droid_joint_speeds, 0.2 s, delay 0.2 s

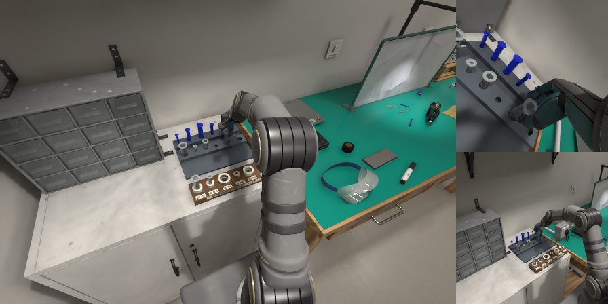R joints 21 26 4 91 19 28 -32, 581 -127 69, 0 0 -100, 100 -1 0, 24, tips 13 20 105, 20 56 106, 5 57 106. Torso joints 538. Base. Head -24 46. Camera 14 126 603, 63 -28 -72, -41 -91 0

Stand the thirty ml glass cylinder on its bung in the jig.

[0.01, -0.36, 0.00, 0.14, 0.01, 0.16, 0.05, 0.90, -0.004, -0.008, 0.003, 0.000, 0.000, 0.000, 0.000, 0.000, 0.000, 0.000, 0.000, 0.000, 0.00, 0.00, 0.00]
